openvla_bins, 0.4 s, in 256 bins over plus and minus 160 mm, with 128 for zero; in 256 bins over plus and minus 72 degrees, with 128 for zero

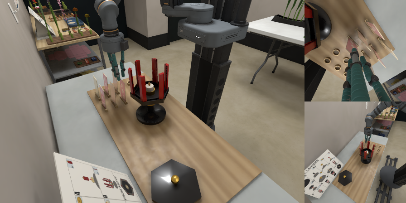R -165 -129 839, 3 77 63, -85 36 -39, 27. Base. Camera 594, -3 -77 -63

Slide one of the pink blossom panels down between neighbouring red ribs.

128 131 131 128 128 128 53 128 128 128
